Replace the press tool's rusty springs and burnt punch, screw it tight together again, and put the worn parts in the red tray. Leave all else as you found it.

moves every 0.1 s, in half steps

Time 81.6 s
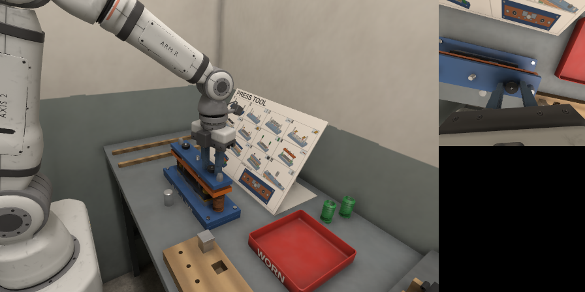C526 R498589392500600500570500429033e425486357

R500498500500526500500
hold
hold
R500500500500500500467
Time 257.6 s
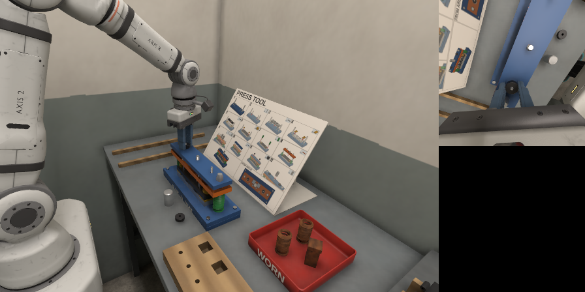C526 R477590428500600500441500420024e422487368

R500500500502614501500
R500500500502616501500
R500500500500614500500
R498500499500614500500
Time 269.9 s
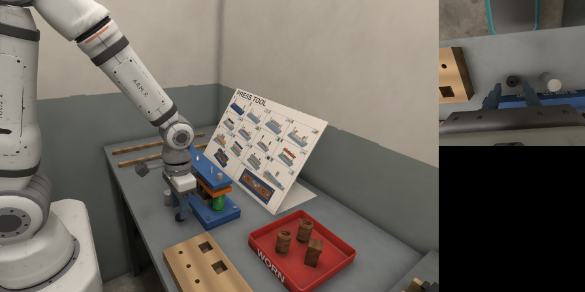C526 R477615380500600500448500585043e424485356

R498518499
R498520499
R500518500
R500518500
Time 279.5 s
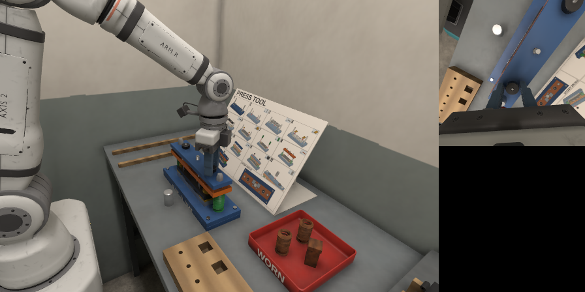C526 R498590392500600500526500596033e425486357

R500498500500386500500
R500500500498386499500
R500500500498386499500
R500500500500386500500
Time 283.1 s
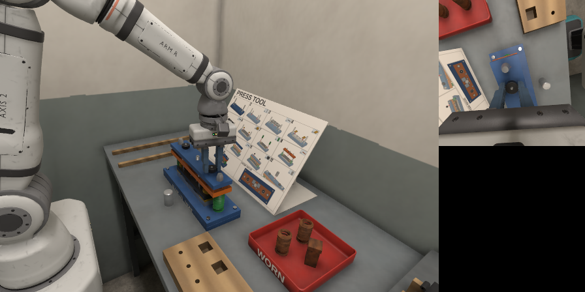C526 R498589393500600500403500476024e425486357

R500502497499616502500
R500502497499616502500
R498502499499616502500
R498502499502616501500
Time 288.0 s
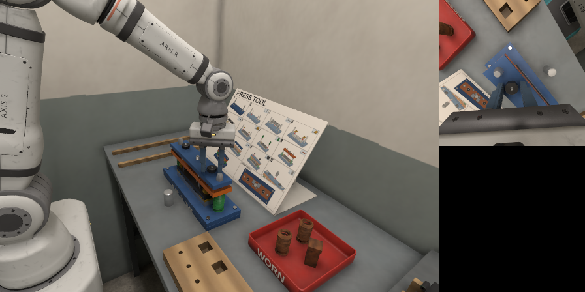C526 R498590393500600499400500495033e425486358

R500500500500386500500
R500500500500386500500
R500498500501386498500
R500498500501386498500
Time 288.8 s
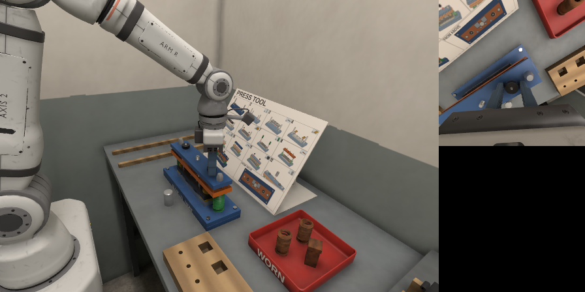C526 R498590393500600500513500401033e425486357

hold
R500500500500496500500
hold
hold
R500500500500500500467
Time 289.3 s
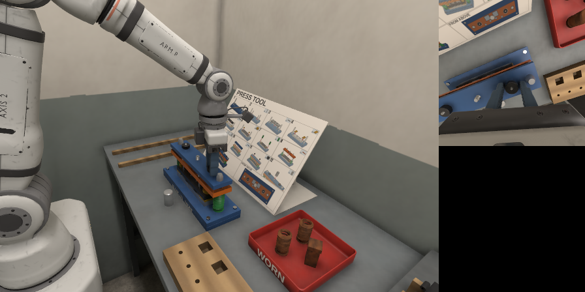C526 R498590393500600500525500403033e425486357

hold
hold
hold
R500498500500508500500
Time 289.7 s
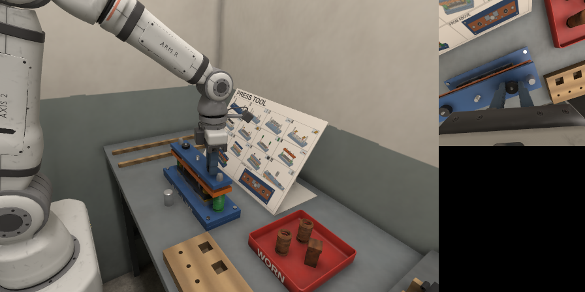C526 R498590393500600500524500403024e425486358

R500498500500548500500
R500500500500590500500
R501498498500610500500
R501498498502612501500
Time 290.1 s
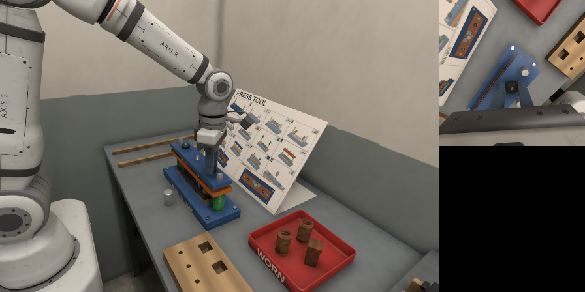C526 R498590393500600500462500408024e425486358

R501498498500614500500
R501500498500614500500
R500500497500614500500
R500500497500614500500
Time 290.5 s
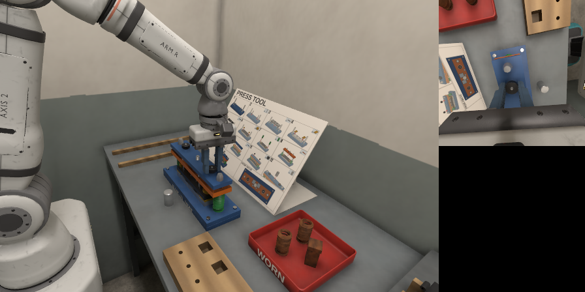C526 R498590393500600500406500467024e425486358

R500500497500614500500
R500498497500614500500
R500498497500614500500
R500500497502614501500
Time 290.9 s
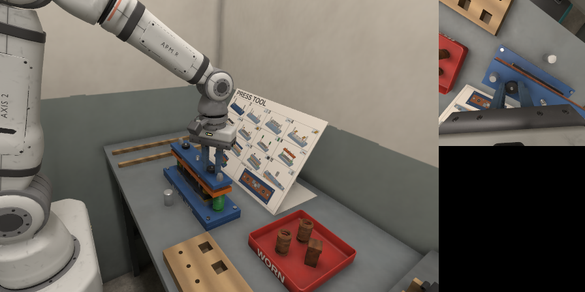C526 R498590393500600499412500548024e425486358

R498500499502614501500
R498500499500614500500
R498500499500614500500
R498498499502616501500
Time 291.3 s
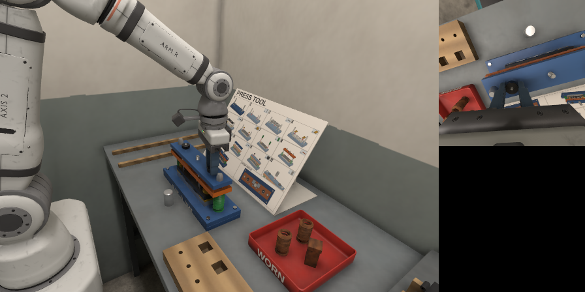C526 R498590393500600500476500597024e425486358

R498498499502614501500
R498500499502614501500
R498500499502614501500
R498500499502614501500
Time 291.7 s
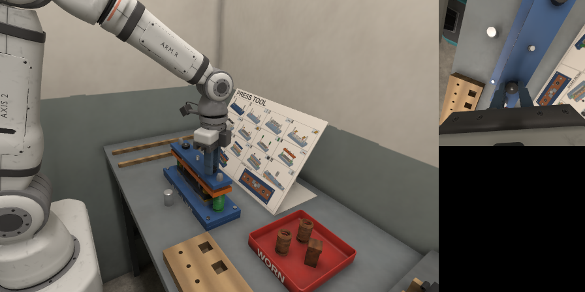C526 R498590393500600499557500582024e425486358

R498500499502614501500
R498498499502614501500
R498498499502614501500
R498500499502614501500
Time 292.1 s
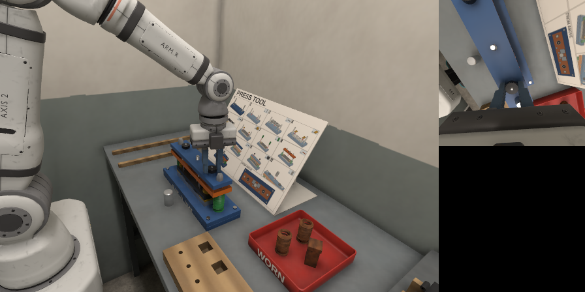C526 R498590393500600500599500513024e425486358

R500500500500614500500
R500500500500614500500
R500500500500616500500
R500498500500608500500
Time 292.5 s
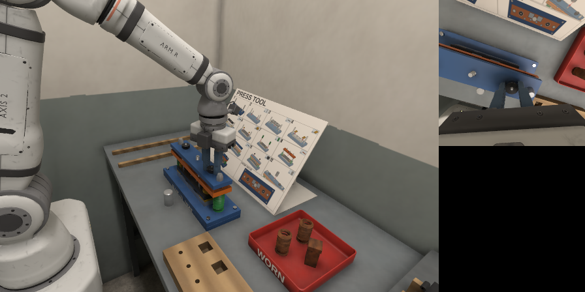C526 R498590393500600500576500435024e425486358

R500498500500568500500
hold
hold
hold
R500498500500500500510
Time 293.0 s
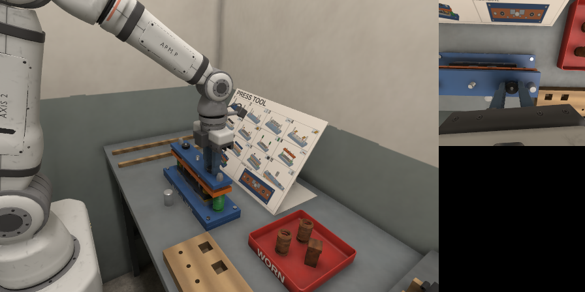C526 R498590393500600500562500421024e425486358

R500498500500500500509
hold
hold
R500500500500476500500
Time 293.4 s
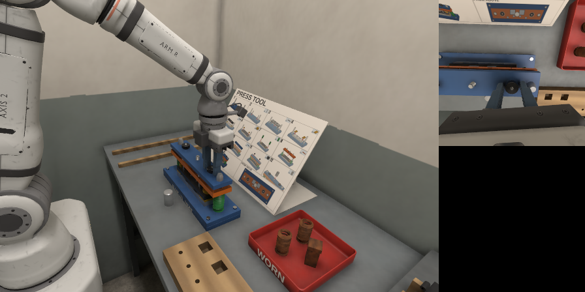C526 R498590393500600500562500421033e425486358

R500500500500430500500
R500500500500398500500
R498500499500388500500
R498500499500386500500
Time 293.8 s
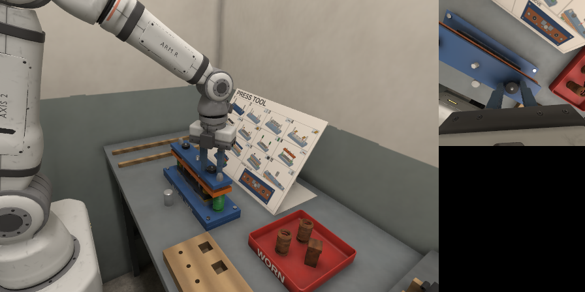C526 R498590393500600500593500464033e425486357

R500500500500386500500
R500500500500386500500
R500500500500386500500
R500500500500386500500
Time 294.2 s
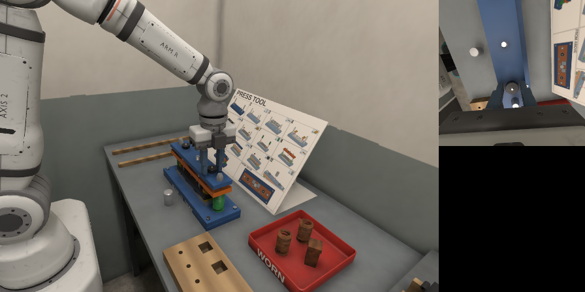C526 R498590393500600500584500554033e425486357

R500500500500386500500
R500500500500386500500
R500498500500386497500
R501498498500386497500
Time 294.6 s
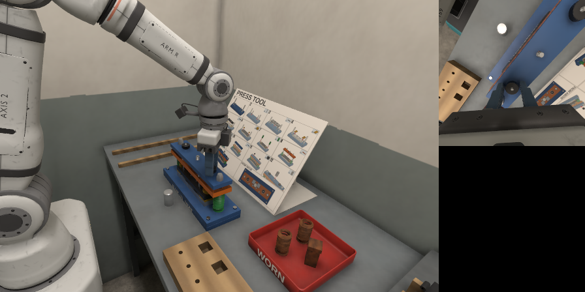C526 R498590393500600500516500599033e425486357

R500500500500386500500
R500500500499386502500
R500500500500386500500
R500500500500386500500
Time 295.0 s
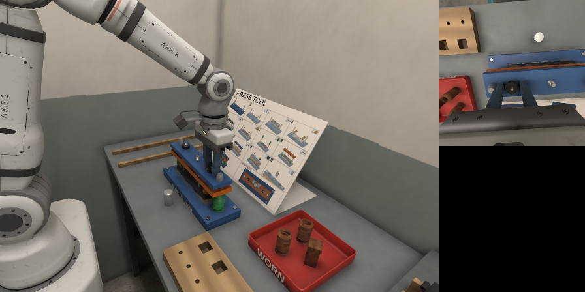C526 R498590393500600500437500578033e425486358

R500500500498386499500
R500500500500386497500
R498498499501386498500
R498498499500386500500
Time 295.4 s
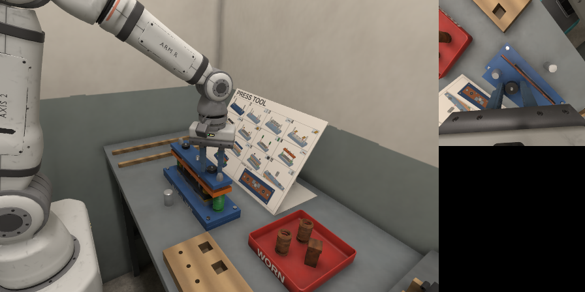C526 R498590393500600500400500506033e425486357

R500500500498386499500
R502500501498386499500
R500500500500386500500
R500500500500386500500
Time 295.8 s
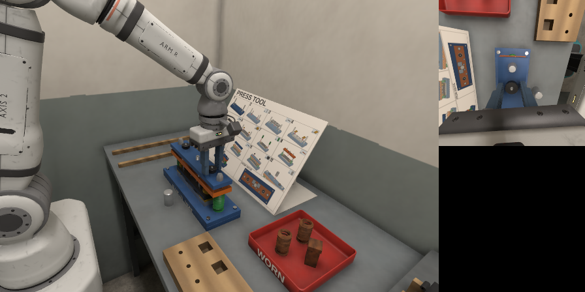C526 R498590393500600500429500430033e425486358

R500500500500386500500
R500500500500386500500
R500500500500386500500
R500500500501410498500
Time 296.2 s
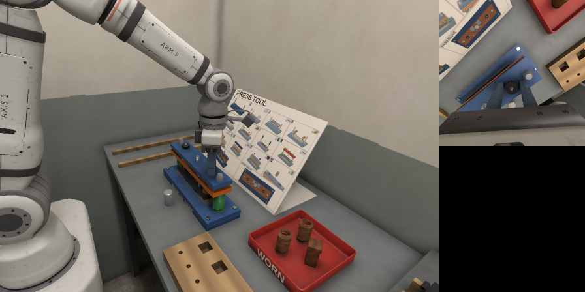C526 R498590393500600500505500400033e426486358

R500498500501456498500
R500498500500488500500
R500500500
hold
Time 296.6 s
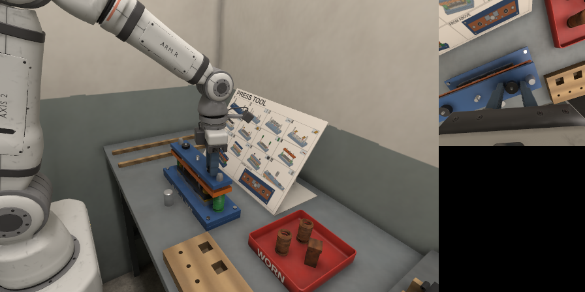C526 R498590393500600500525500403033e425486358

R498500499500502500467
hold
hold
hold
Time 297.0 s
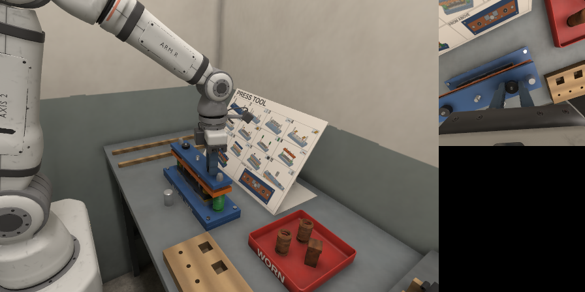C526 R498590393500600500524500403025e425486357

hold
hold
R501500498500524500500
R501500498500568500500
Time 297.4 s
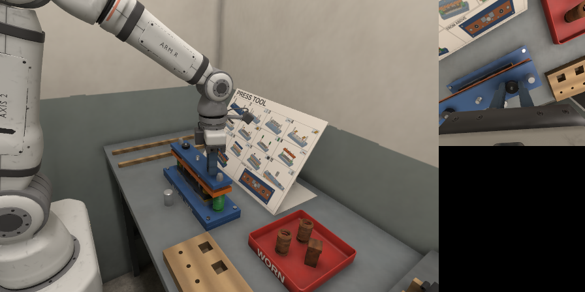C526 R498590393500600500511500401025e425486357

R501500498500602500500
R501500498500614500500
R501500498500616500500
R501500498500614500500
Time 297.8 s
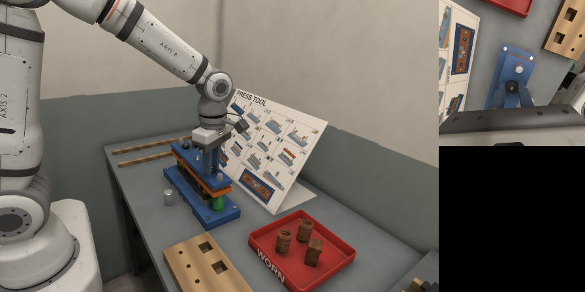C526 R498590393500600500435500424025e425486357

R501500498500614500500
R500500497502616501500
R500500497502616501500
R500500497500616500500
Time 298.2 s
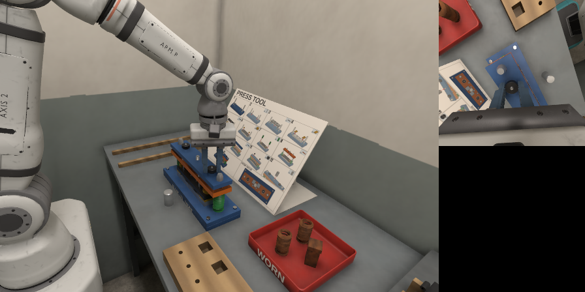C526 R498590393500600500400500497025e425486358

R500500497499616502500
R500500497500616503500
R500500497502614501500
R498500496500614500500
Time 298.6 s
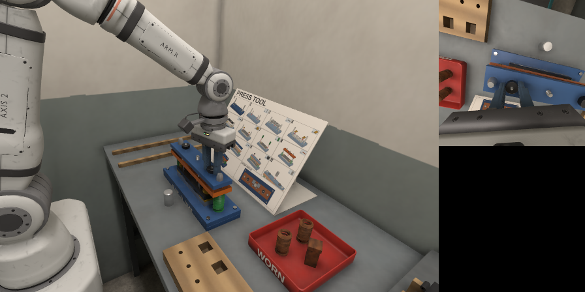C526 R498590393501600500431500572024e425486358

R498500496499616502500
R497500498500616503500
R497500498500616503500
R498500499502616501500
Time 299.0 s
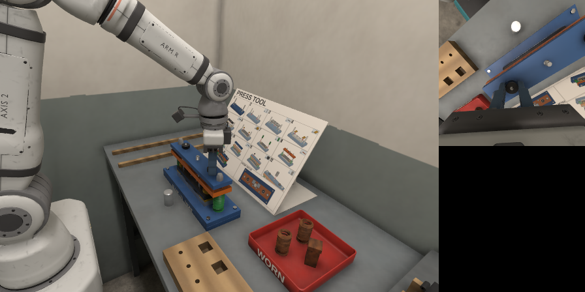C526 R498590393500600500508500600024e425486358

R498500499502616501500
R498500499502614501500
R498500499502614501500
R497500500502614501500
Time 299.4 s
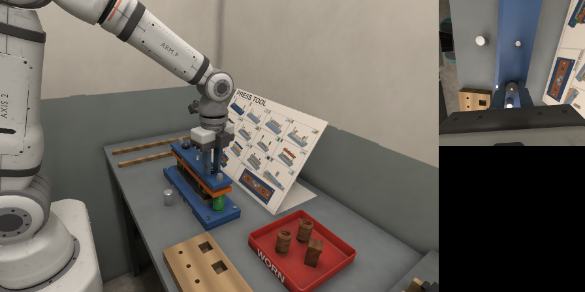C526 R498590393500600500579500561024e426486358

R497500500502614501500
R497500500502614501500
R500500500500614500500
R500500500500614500500
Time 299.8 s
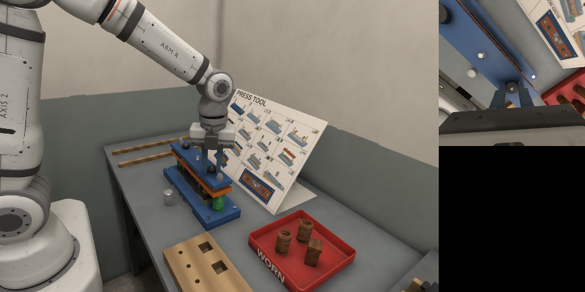C526 R498590392500600500598500482024e426486358

R500500500500614500500
R500500500502614501500
R500500500502590501500
R500500500500546500500
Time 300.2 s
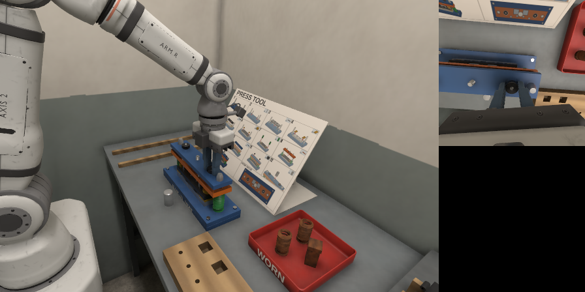C526 R498590393500600500563500422024e425486357

hold
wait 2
R500500500500500500510
R500500500500500500509
hold
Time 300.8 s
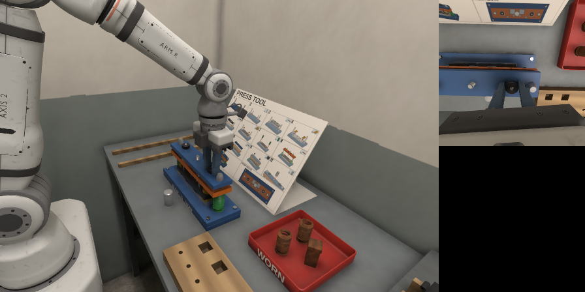C526 R498590393500600500562500421031e425486357

hold
hold
hold
R500498500500474500500
R500498500500430500500
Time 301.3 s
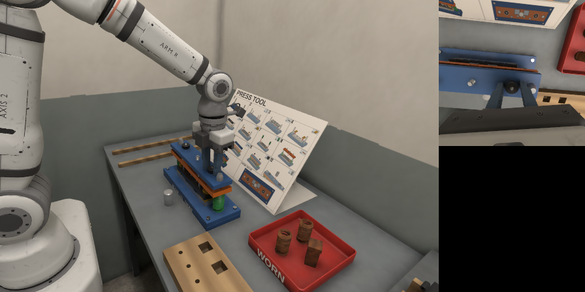C526 R498590393500600500572500431033e425486358

R500500500500398500500
R500500500500388500500
R500500500500386500500
R500500500500386500500
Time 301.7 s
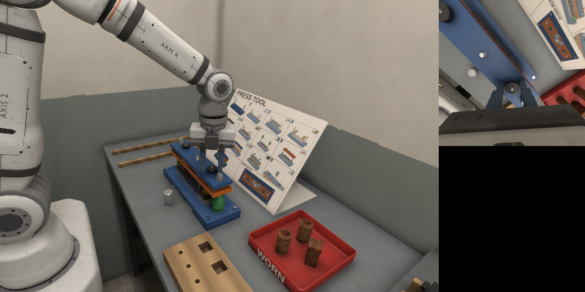C526 R498590393500600500600500505033e426486358

R500500500501386498500
R500500500501386498500
R501498498498386499500
R500500500498386499500
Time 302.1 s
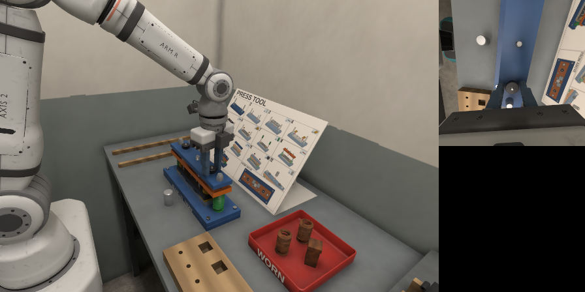C526 R498590392500600500571500571033e425486358

R500500500500386500500
R498500499500386500500
R500500500500386500500
R500500500498386499500
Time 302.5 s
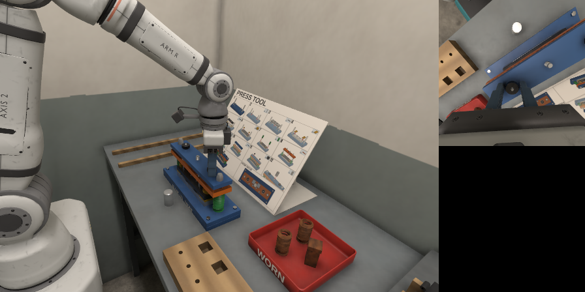C526 R498590393500600500485500599033e426486358

R500498500498386499500
R500498500500386500500
R500500500500386500500
R500500500500386500500
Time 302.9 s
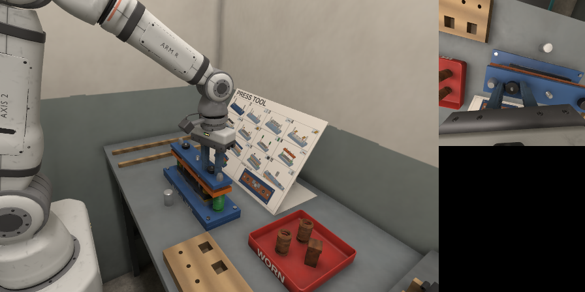C526 R498590393500600500416500555033e426486358

R500500500500386500500
R500500500500386500500
R500500500500386497500
R500500500500386497500
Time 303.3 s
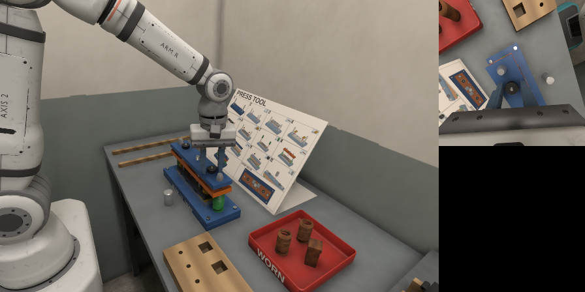C526 R498590393501600500403500474033e425486358

R500498500500386500500
R500500500500386500500
R500500500500386500500
R498500499498386499500
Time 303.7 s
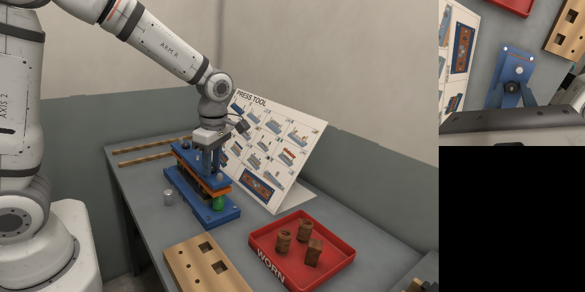C526 R498590393500600500454500411033e425486358

R500500500498386499500
R500500500500386500500
R500498500500412500500
R500498500500456500500
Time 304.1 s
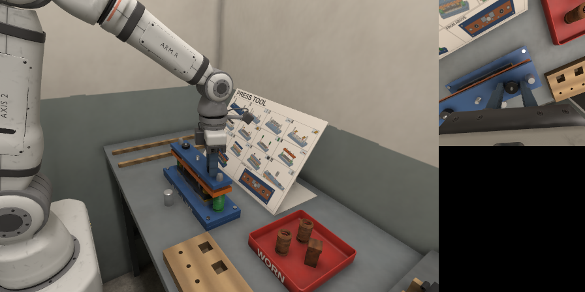C526 R498590393500600500523500403033e425486358

R500500500
hold
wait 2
R500498500500500500467
hold
